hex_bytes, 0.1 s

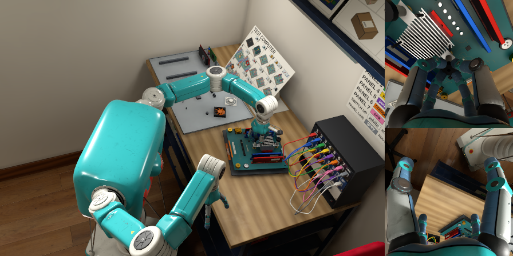R 104 1085 642, 0 100 -1, -5 1 100, 126, tips 0 -73 123, 72 0 123, 0 72 123, -72 0 123. L 359 1232 1080, 0 100 0, 16 0 -99, 15, tips 0 14 122, 14 0 122, 0 -14 123, -14 0 123. Base. Camera 1326, 4 73 68, 100 -5 0

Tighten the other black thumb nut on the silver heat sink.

800800800800800800000800800800800800800800800800800800800800800800805801ABBFF9800800800800800800800800800800800800800800800
